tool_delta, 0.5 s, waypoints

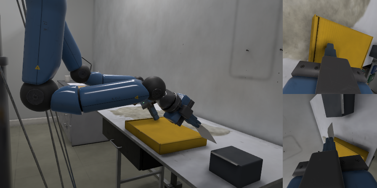R 201 208 714, 72 58 39, -51 82 -27, 0. L 96 307 1131, 50 84 -19, 42 -43 -80, 0. Base. Camera 1087, 1 15 99, 100 -4 0

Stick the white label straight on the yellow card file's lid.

R382492512494501501499 L497496509501499500501 B500500500
